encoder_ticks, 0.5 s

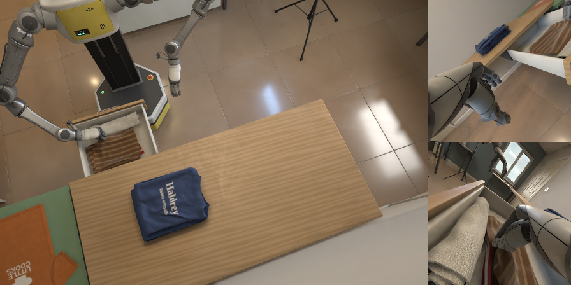R joints 35 52 -79 79 -30 32 66, 510 -163 727, 4 31 -95, 13 94 32, 0, tips 16 39 136, 18 53 135, 7 49 68, -11 47 60. L joints 11 82 -74 130 -29 -41 100, 404 314 832, 17 -4 -98, -95 26 -17, 79, tips 11 -3 134, 25 -99 135, 7 -99 135, -11 -99 131. Torso joints 773. Base. Camera 1333 218 2459, -31 11 -94, 34 94 0
2441,2642,1151,2950,1711,2408,2804,0,16,39,136,18,53,135,7,49,68,-11,47,60,2179,2987,1212,3523,1714,1585,3182,79,11,-3,134,25,-99,135,7,-99,135,-11,-99,131,773,0,0,2048

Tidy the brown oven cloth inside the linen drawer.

2445,2648,1148,2961,1707,2399,2814,0,19,64,127,22,35,127,7,49,68,-11,47,60,2179,2987,1212,3523,1714,1585,3182,79,11,-3,134,25,-99,135,7,-99,135,-11,-99,131,773,0,0,2048
